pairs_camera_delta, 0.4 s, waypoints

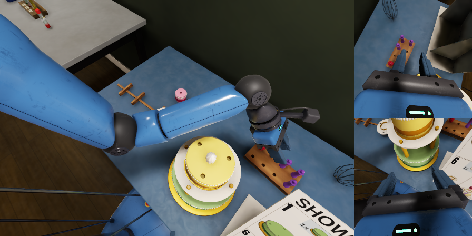R 40 288 385, 11 -24 97, 99 11 -9, 94. L 294 97 473, 57 70 44, -55 72 -42, 37. Base. Camera 669, -2 -51 -86

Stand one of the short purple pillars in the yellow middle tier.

R: position x=+0 y=+0 z=+0 | L: position x=+103 y=+45 z=+101 rotation rx=+0.1 ry=-1.7 rz=-3.3 | base forward=+0 left=+0 turn_left=+0.0
